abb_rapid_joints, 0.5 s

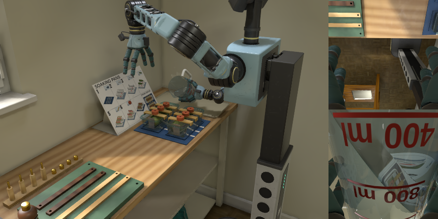R joints 19 62 -69 101 -76 -55 -10, 532 -296 137, 100 5 3, 0 56 -83, 111, tips 19 -60 130, 19 68 128, -19 69 128, -19 -62 131. L joints -4 125 26 104 129 -99 117, 386 339 465, 0 0 -100, 0 -100 0, 112, tips 19 66 131, 19 -66 131, -19 -66 131, -19 66 131. Torso joints 830. Base. Camera -353 1304 824, 50 -77 -41, -84 -54 -2
T_ROB_R: MoveAbsJ [18.9,62.3,-68.8,101.2,-75.6,-54.6,-9.7], vmax, fine, tool0;
T_ROB_R: g_MoveTo 111.4;
T_ROB_R: Set_thumb [19.0,-59.6,129.9];
T_ROB_R: Set_index [18.6,67.9,128.2];
T_ROB_R: Set_middle [-18.6,69.0,128.2];
T_ROB_R: Set_ring [-18.6,-62.1,131.2];
T_ROB_L: MoveAbsJ [-3.6,124.6,26.1,104.3,129.2,-98.9,116.9], vmax, fine, tool0;
T_ROB_L: g_MoveTo 111.7;
T_ROB_L: Set_thumb [18.6,66.1,131.0];
T_ROB_L: Set_index [18.6,-66.1,131.0];
T_ROB_L: Set_middle [-18.6,-66.1,131.0];
T_ROB_L: Set_ring [-18.6,66.1,131.0];
Set_torso [829.5];
Set_base [0.0,0.0,0.0];

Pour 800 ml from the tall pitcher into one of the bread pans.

T_ROB_R: MoveAbsJ [18.9,62.5,-68.7,101.6,-75.5,-54.7,-10.5], vmax, fine, tool0;
T_ROB_R: g_MoveTo 96.9;
T_ROB_R: Set_thumb [18.2,-36.0,132.5];
T_ROB_R: Set_index [18.6,31.8,134.6];
T_ROB_R: Set_middle [-18.6,32.7,134.5];
T_ROB_R: Set_ring [-18.6,-32.5,134.7];
T_ROB_L: MoveAbsJ [-3.4,124.4,26.0,104.5,129.1,-99.0,116.9], vmax, fine, tool0;
Set_base [0.0,0.1,0.0];
